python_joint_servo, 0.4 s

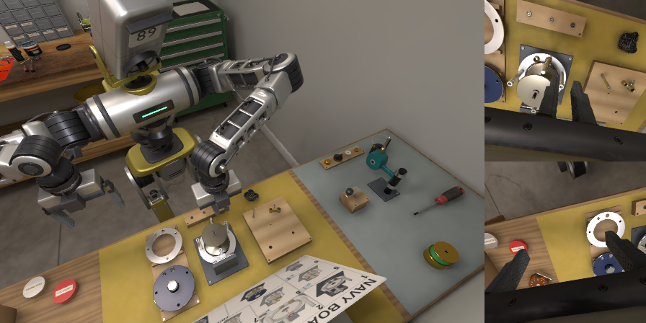R joints 132 74 -108 142 -65 95 -103, 256 -248 187, 0 0 -100, 17 99 0, 110. L joints 111 17 -107 99 110 -78 66, 403 25 131, -2 1 -100, 17 99 1, 18. Torso joints 412. Base. Camera 719 -96 692, -56 35 -75, 57 82 -5
right.servo_j([2.310, 1.299, -1.887, 2.478, -1.142, 1.666, -1.805])
right.gripper.move(0.110)
left.servo_j([1.938, 0.299, -1.867, 1.721, 1.915, -1.367, 1.158])
left.gripper.move(0.018)
torso.move(0.412)
base.move(0.000, 0.000, 0.000)

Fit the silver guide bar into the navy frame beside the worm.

right.servo_j([2.308, 1.299, -1.889, 2.478, -1.145, 1.664, -1.805])
left.servo_j([1.906, 0.486, -1.914, 1.729, 1.883, -1.408, 0.982])
